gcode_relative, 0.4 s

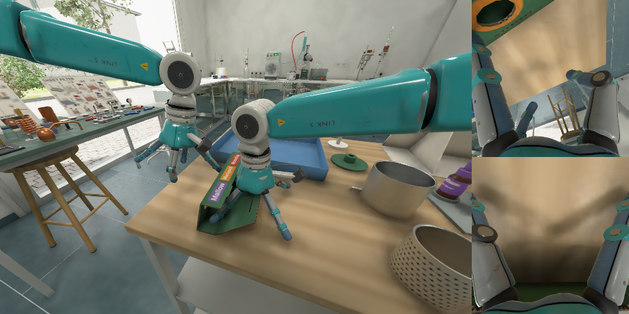R 436 37 -9, -1 -5 -100, -67 74 -3, 126, tips 0 -105 99, 105 0 99, 0 105 99, -105 0 98. L 445 231 68, -6 19 -98, -97 -26 1, 66, tips 0 40 120, 100 0 105, 0 -40 120, -95 0 110. Base. Head 13 30. Camera 163 20 288, 84 20 -50, 23 -97 0

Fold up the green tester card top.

T2 G91 G1 X1.0 Y19.1 Z-2.6 A0.0 B0.0 C0.0 S66.3
